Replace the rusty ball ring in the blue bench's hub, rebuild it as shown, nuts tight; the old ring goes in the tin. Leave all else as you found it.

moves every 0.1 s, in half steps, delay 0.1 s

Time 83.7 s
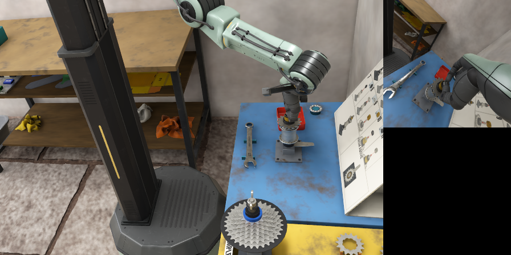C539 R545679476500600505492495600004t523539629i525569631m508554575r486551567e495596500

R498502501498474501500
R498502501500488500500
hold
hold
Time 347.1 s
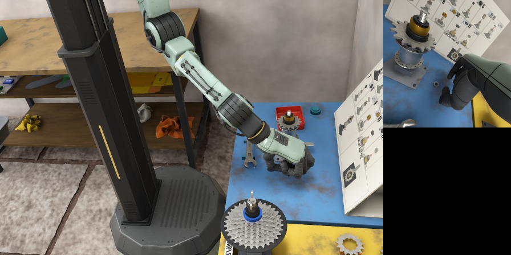C539 R538708446504600499596496473014t522533628i523580630m508553590r487548579e462624519

R498502501
hold
R500500500
hold
hold
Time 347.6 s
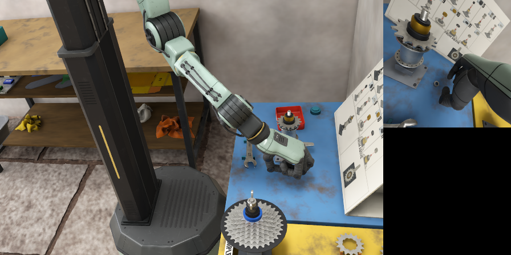C539 R538709446504600499596496473014t522533628i523580630m508553590r487548579e461625519

R505510515
R510522529
R508530525
R504530513
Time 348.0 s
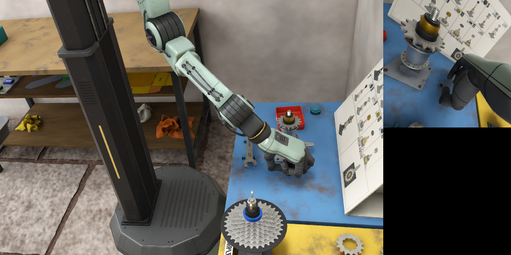C539 R539712450504600499596496473014t522533628i523580630m508553590r487548579e462625521

R502522504499500498500
R499516503
R498508501
R500502500
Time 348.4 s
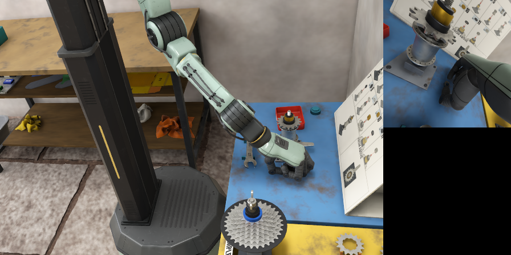C539 R539716451504600499596495473014t522533628i523580630m508553590r487548579e462625520

hold
hold
Rt500501500i500498500
Rt500505500i500495500
hold
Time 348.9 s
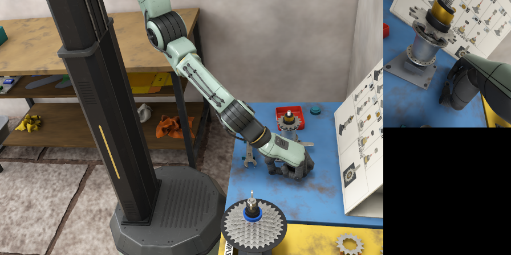C539 R539716451504600499596495473014t522533628i523579630m508553590r487548579e463625520

Ri501495500
Ri501495500
Ri501495500
Rt500501500i500495500
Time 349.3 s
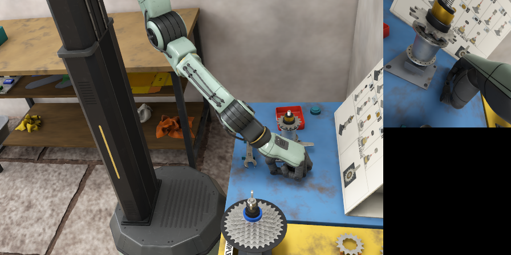C539 R539716451504600499596495473006t522538628i524573631m508553590r487548579e463625520

Rt500502500i500495500
Rt500500499i500499499
Rt501503498i501497498m500500497r500501498
Rt501506497i501495496m500500496r500500496
